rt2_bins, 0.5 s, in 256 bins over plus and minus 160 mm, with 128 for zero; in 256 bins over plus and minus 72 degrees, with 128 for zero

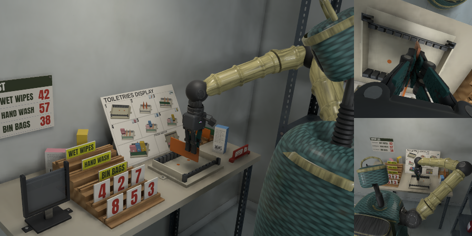R 631 -152 110, 0 -1 -100, -8 100 -1, 3. Base. Camera -192 776 659, 67 -67 -33, -69 -72 7

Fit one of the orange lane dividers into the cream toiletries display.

0 127 130 125 128 128 128 255 128 128 128
